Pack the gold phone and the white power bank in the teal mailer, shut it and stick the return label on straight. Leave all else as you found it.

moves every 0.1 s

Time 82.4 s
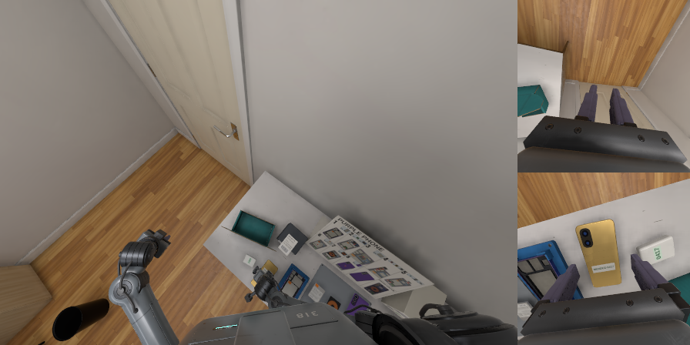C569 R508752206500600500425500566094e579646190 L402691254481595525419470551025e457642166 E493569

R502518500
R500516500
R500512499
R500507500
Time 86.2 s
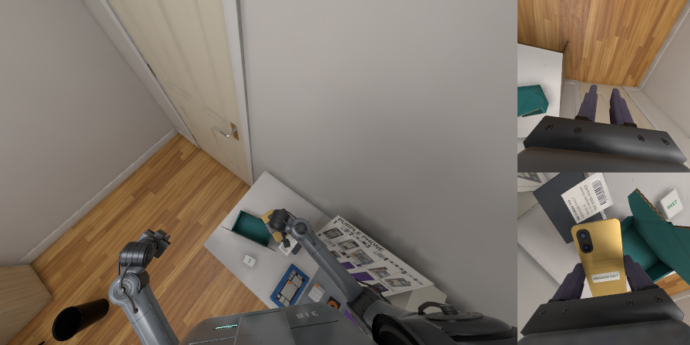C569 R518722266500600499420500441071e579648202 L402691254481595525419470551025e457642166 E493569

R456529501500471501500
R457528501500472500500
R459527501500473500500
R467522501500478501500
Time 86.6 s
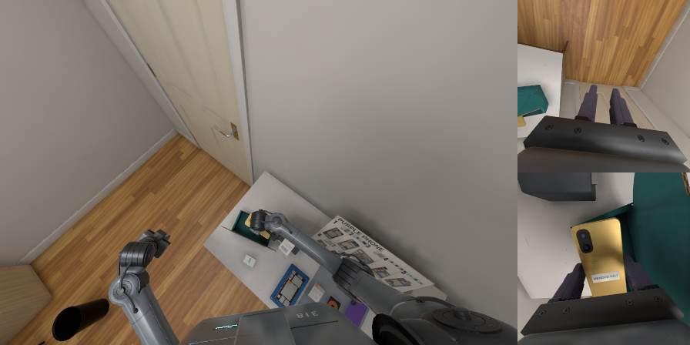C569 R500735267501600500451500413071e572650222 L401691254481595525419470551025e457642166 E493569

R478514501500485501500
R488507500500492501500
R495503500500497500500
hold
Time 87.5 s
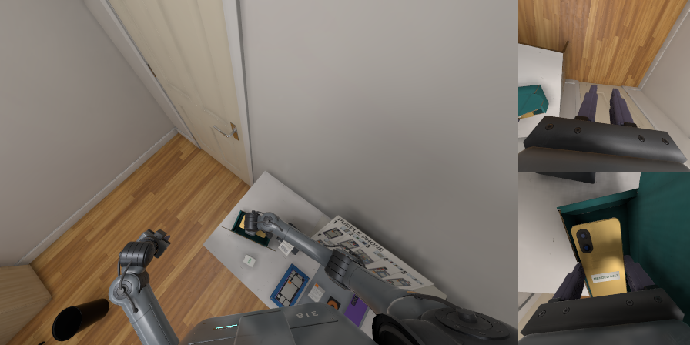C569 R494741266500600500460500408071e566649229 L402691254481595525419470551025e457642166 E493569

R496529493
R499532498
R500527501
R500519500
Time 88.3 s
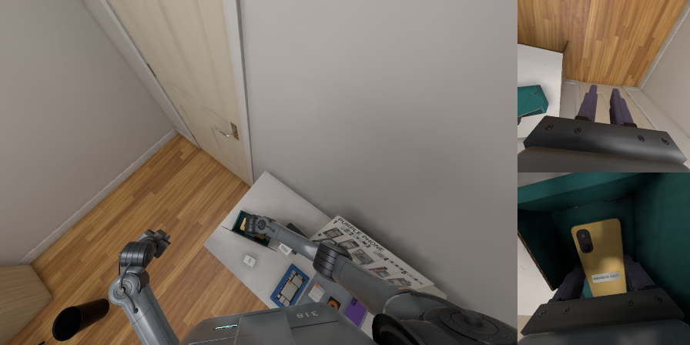C569 R493758265499600500460499408071e557647234 L402691254481595525419470551025e457642166 E493569

hold
hold
hold
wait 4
R500489500
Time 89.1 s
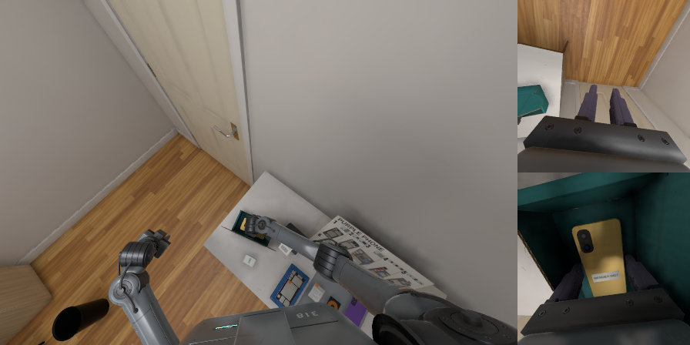C569 R494758265499600500460499408077e557647234 L402691254481595525419470551025e457642166 E493569

R500476500
R501463501
R504455501e523502489
R519457502
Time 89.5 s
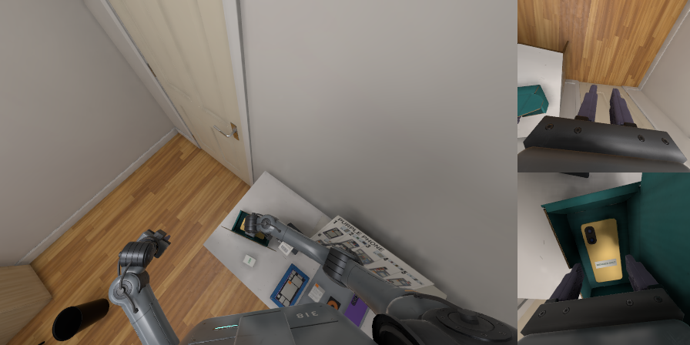C569 R494743265499600500460499408077e566649230 L402691254481595525419470551025e457642166 E493569

R537465500500500499513
R550473493
R554477488
R556478486
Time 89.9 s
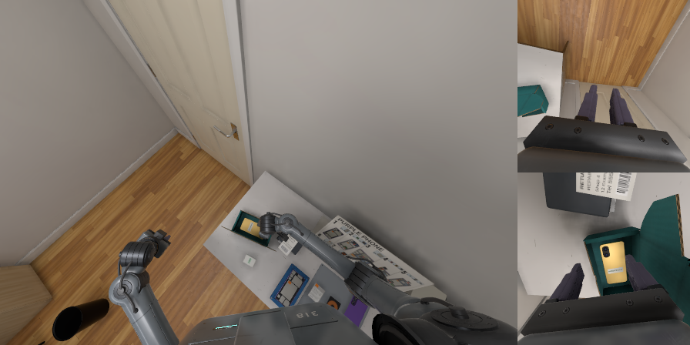C569 R513730263500600500460500408077e583648217 L402691254481595525419471551025e457642166 E493569

R557479486
R557479486
R556479485500502500500
R555479485500509500500
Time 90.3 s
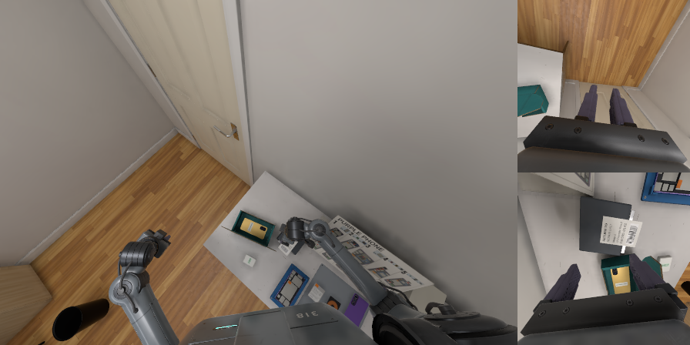C569 R538720257499600500459500409090e595644198 L402691254481595525419471551025e457642166 E493569

R554480483499515500500
R542484470499522500500
R527489456500526499500
R511494450500525499500
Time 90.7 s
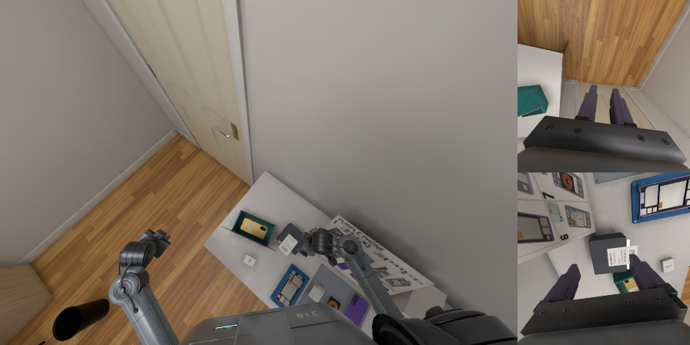C569 R556713244500600500434500425090e600634177 L402691254481595525419471551025e457642166 E493569

R498498450500522500500
R485504455500522500500
R476510462500524500500
R467516472500525500500
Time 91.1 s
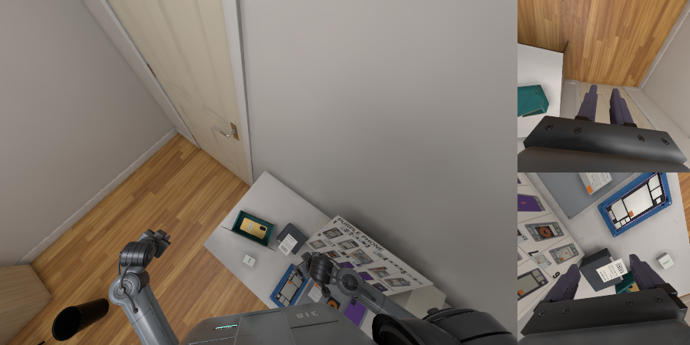C569 R550715225500600500412500452090e621622182 L402691254481595525419471551025e457642166 E493569

R457522485500525500500
R448527496500525501500
R444528501500524501500
R445528501500524500500
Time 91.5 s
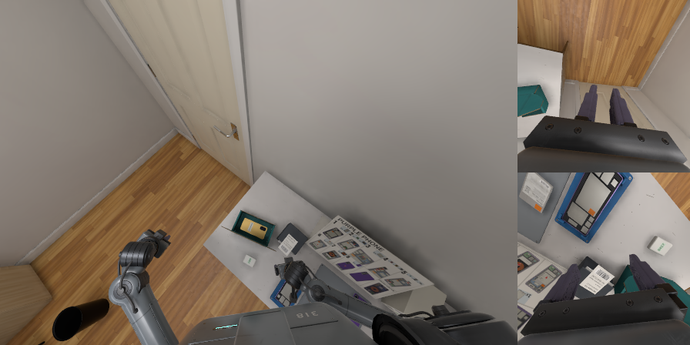C569 R530726221500600500401500488090e606636190 L402691254481595525419470551025e457642166 E493569

R446528502500524500500e445528507
R446528502500524500500
R446528502500524500500
R448527502500523501500
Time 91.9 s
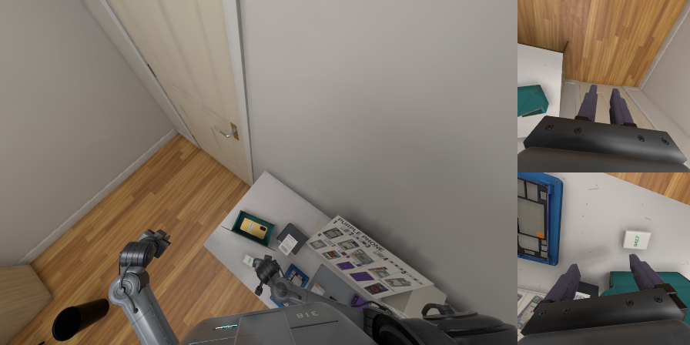C569 R506738222500600500403500525090e580646192 L402691254481595525419470551025e457642166 E493569

R454524502500520501500
R465519501500516500500
R477512500500511500500
R487506500500506500500
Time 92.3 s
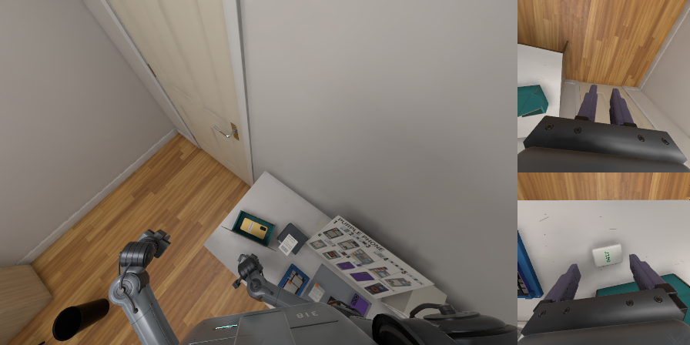C569 R490747223500600500413500548090e559647192 L401691254481595525419470551025e457642166 E493569

R496503501
R499501501
hold
hold
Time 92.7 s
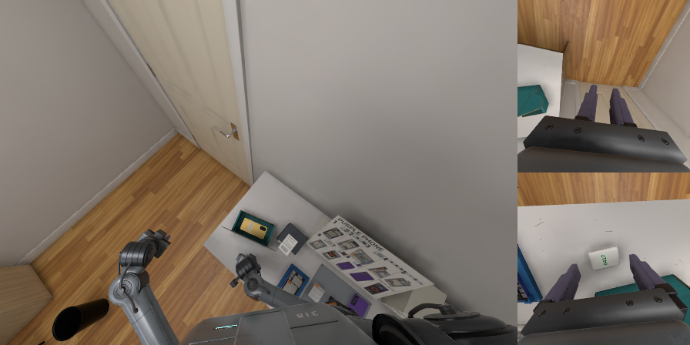C569 R488748223500600500413500550090e557647192 L402691254481595525419470551025e457642166 E493569

R499512502500497500500
R498524504500495500500
R497524504
R498518501
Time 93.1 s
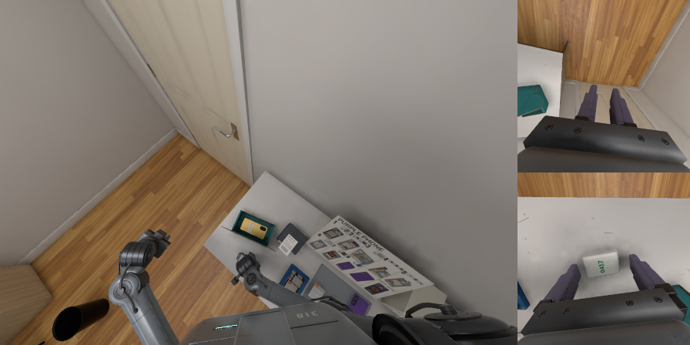C569 R488756224500600500411500546090e553647195 L402691254481595525419470551025e457642166 E493569

R500510500
hold
R500500500500499500500
R500500499
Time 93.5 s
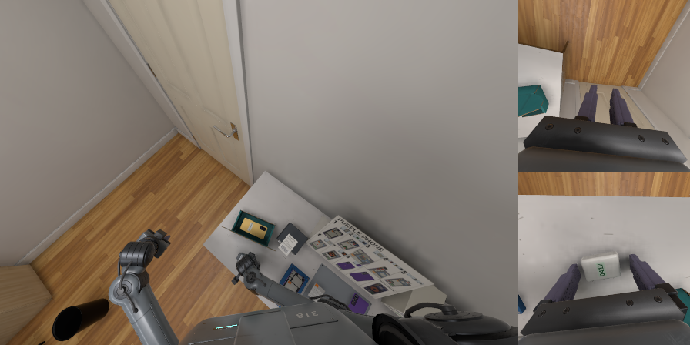C569 R488758224500600500411500546090e551647196 L402691254481595525419470551025e457642166 E493569

R500500499500500500465
hold
hold
hold
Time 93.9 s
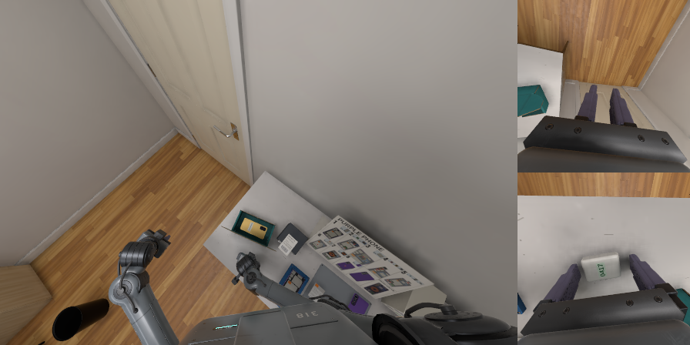C569 R488758224500600500411500546087e551647196 L402691254481595525419470551025e457642166 E493569

hold
hold
hold
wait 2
R500497500
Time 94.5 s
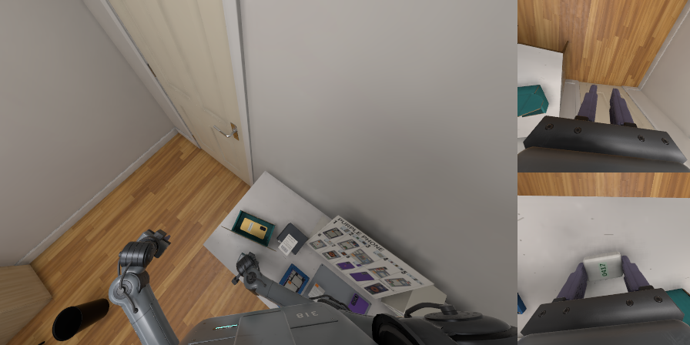C569 R488758224500600500411500546061e551647196 L402691254481595525419470551025e457642166 E493569

R500491500500500500490
R502481500500499500500e516502496
R506473501500497500500e525502496
R518466502500490500500
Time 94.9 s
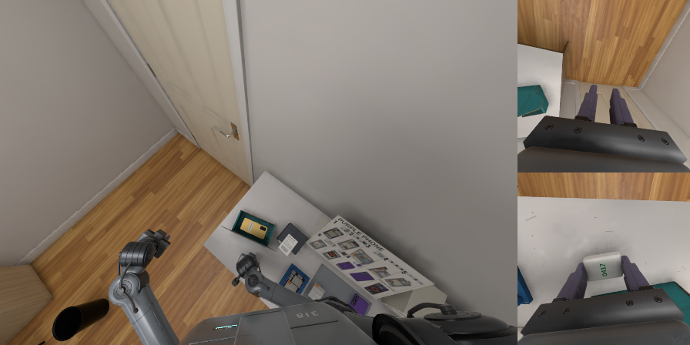C569 R489750224500600500410500544061e557648194 L402691254481595525419470551025e457643166 E493569

R530461502500484500500
R539458500500480500500
R541457500500478500500
R542456501500477500500
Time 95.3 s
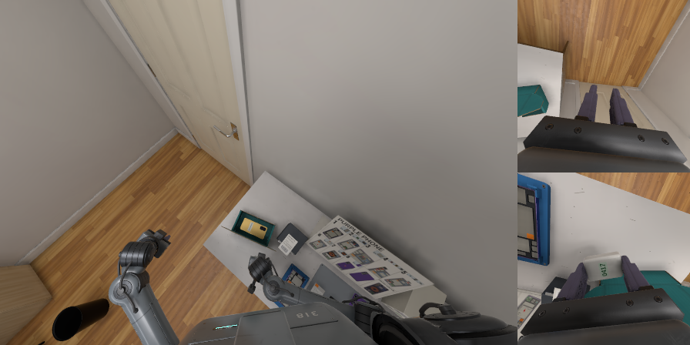C569 R502735224499600500402499521061e582647195 L402691254481595525419471551025e457643166 E493569

R542457503500477499500
R542459508500476499500
R538463517500474500500
R527476534500475500500
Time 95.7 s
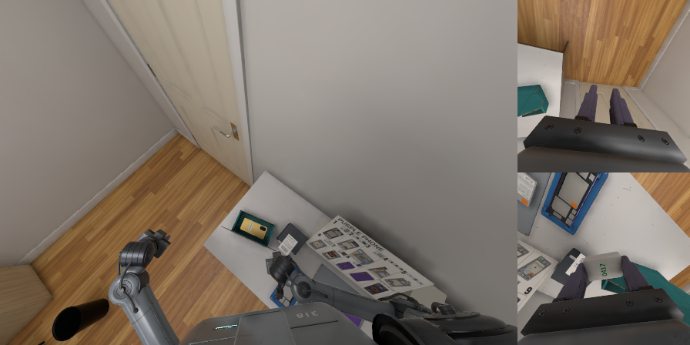C569 R520716227499600500401499485061e603640197 L402691254481595525419471551025e457643166 E493569

R515492549500477500500
R507501557500477499500
R502507558501475499500 L499500500
R486516550501475500500
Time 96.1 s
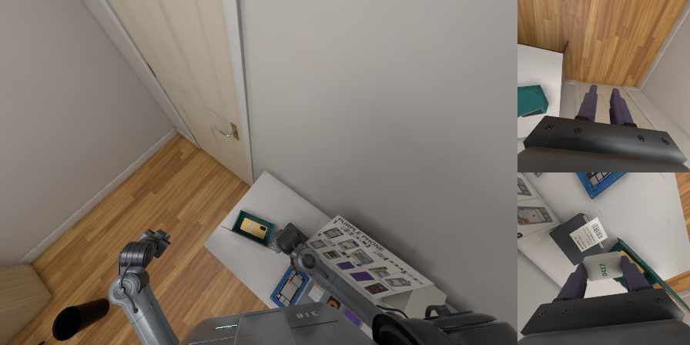C569 R526713251500600500416500446061e590643189 L402691254481595525419470551025e457642166 E493569

R468526535500475500500
R457532525501476500500
R455533520501477501500
R456532516500479501500
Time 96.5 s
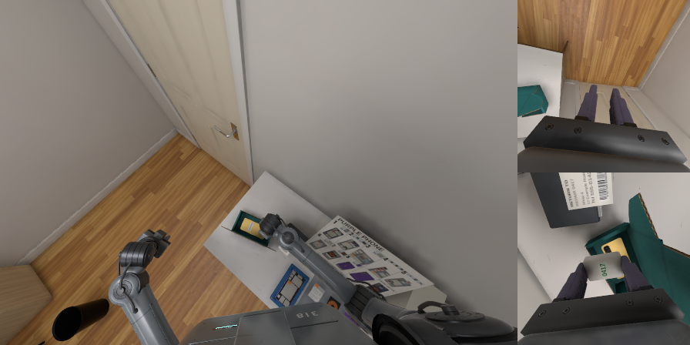C569 R510726264500600500441500419061e575649206 L402691254481595525419470551025e457642166 E493569

R459529514500481501500
R469521511500486500500
R481513507500491500500
R491507503500495501500
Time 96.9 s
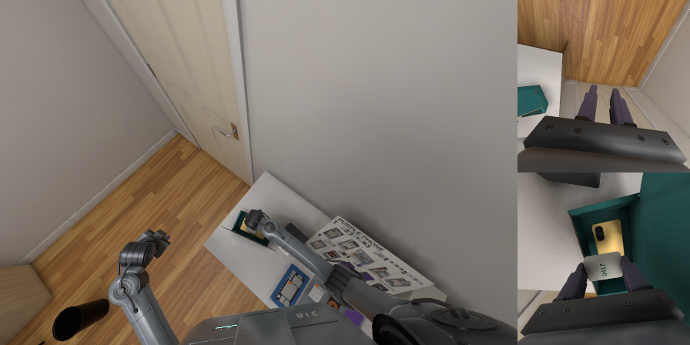C569 R496736268500600500460500408061e564650218 L401691254481595525419470551025e457642166 E493569

hold
hold
R494506494501499499500
R488514490501497499500
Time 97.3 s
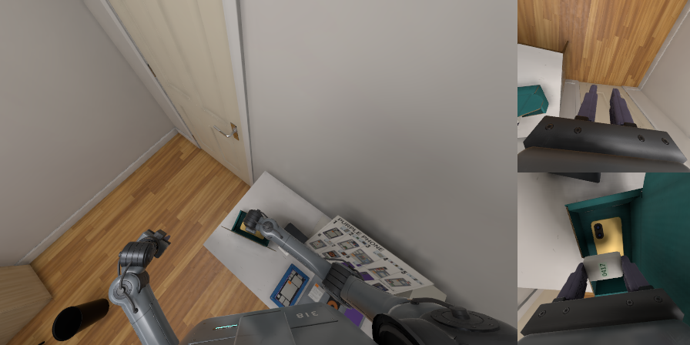C569 R494738268500600500462500407061e563650219 L402691254481595525419471551025e457642166 E493569

R490523492
R497530498
R500528500
R500520500
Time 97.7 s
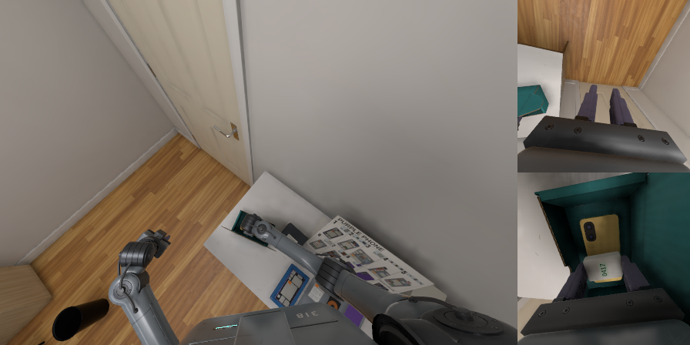C569 R492750266501600500464501407061e558649223 L402691254481595525419470551025e457642166 E493569

R500515500
R500513500500500500511
R500507500
R500502500
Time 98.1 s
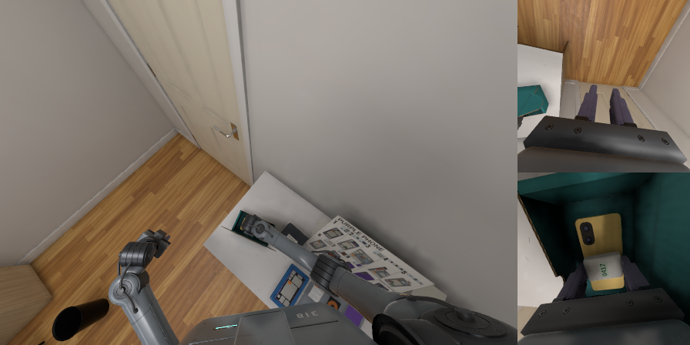C569 R492755266500600500464501407061e554649225 L401691254481595525419470551025e457642166 E493569

hold
hold
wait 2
R500500500
hold
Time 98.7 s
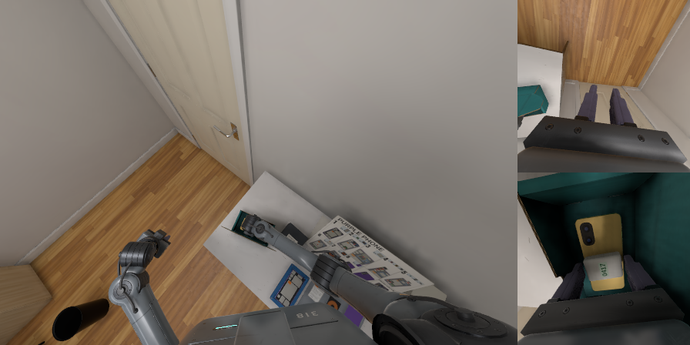C569 R492755266500600500464500407072e554649225 L402691254481595525419470551025e457642166 E493569

hold
R500489500 L510502502499507501500
R500477500 L521505505497515501500
R501466502 L532508506495522502500
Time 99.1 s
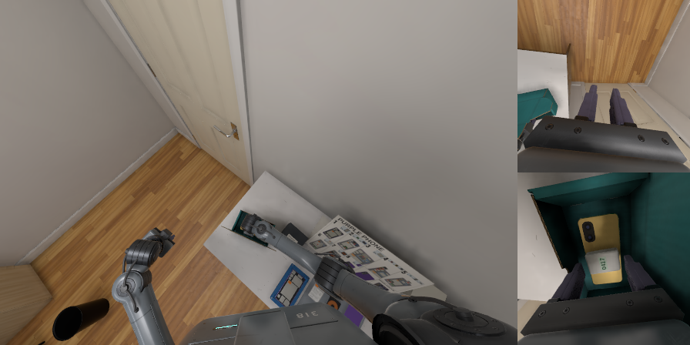C569 R492748266500600500464500407072e557649223 L408693255484595525428471563025e453642163 E493569

R505458506 L541510509494527502500
R518458506501501501500 L543512508494530502500
R536462505501501503460 L545512509494531501500
R547465502501501503460 L546512508494531501500
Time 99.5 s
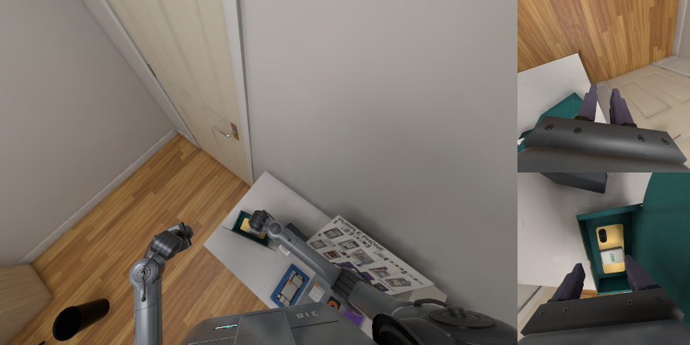C569 R502730268497600502463501407072e569650215 L427697259491597521465477591025e437641160 E493569

R548466499502501503460 L546511509495531501500
R544466491502501503460 L544511509496532501500
R538466482501501503474 L544511509497531500500
R522470468502501504500 L543511508497530500500
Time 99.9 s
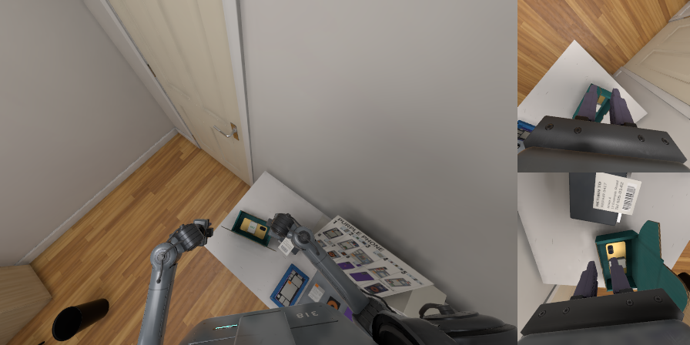C569 R519717264493600504462501408027e581647196 L444702262498598519505482598025e430644168 E493569

R504476454502501504500 L539510507497528500500
R495480450502501503500 L530507506498521500500
R492483455501501502500 L520504504499514500500
R494487466501500502500 L509502502
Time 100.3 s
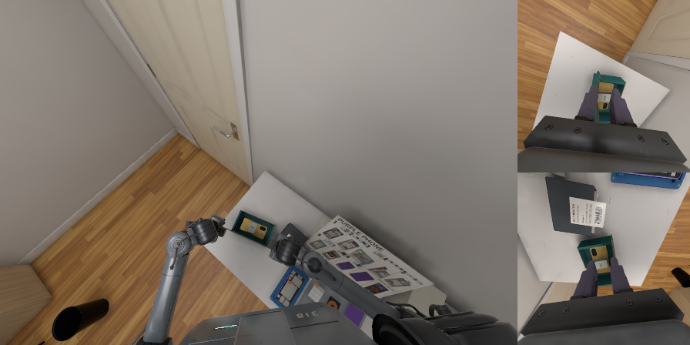C569 R518707244488599507460502408027e600640192 L457705264503599515537485591025e430646177 E493569

R496492476500500502500 L502501501500502500500
R498497488
hold
R499500500
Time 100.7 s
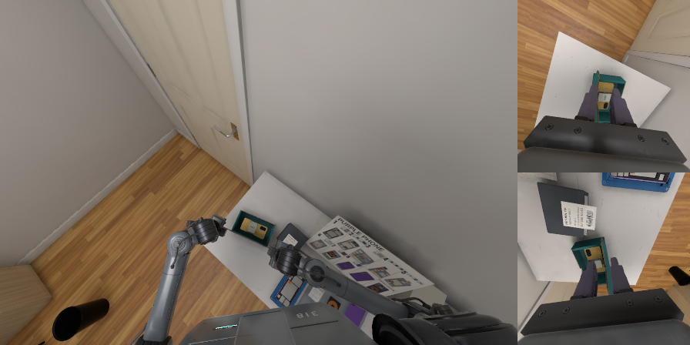C569 R517705238487599508460502408027e606638197 L458705265503599515539485591025e430646177 E493569

hold
hold
hold
L499501502499500500500e511501498
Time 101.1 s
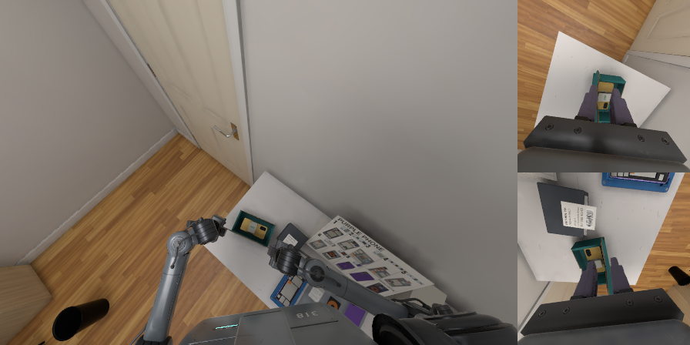C569 R517705238487599507460501408027e606638196 L458705265503599515539485591025e430646177 E493569

L498504504497499500500e522503499
L499507504495499500500e529503501
L498509502493500499500e533502502
L500510496491500498500e535500503
